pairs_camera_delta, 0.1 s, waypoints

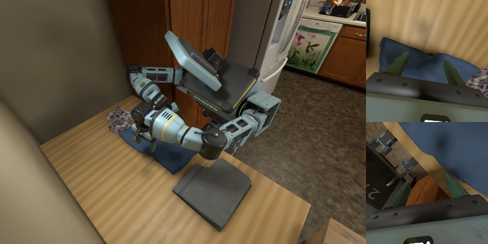R -45 -16 1102, 35 44 83, -86 49 10, 80. L -181 114 889, -6 74 67, -85 -39 35, 81. Base. Camera 1644, -2 -72 -69

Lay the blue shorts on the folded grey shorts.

R: position x=-7 y=+4 z=-7 rotation rx=-0.5 ry=+4.9 rz=+12.0 | L: position x=-10 y=-9 z=+25 rotation rx=+0.4 ry=+1.9 rz=+0.9 | base forward=+0 left=+0 turn_left=+0.0
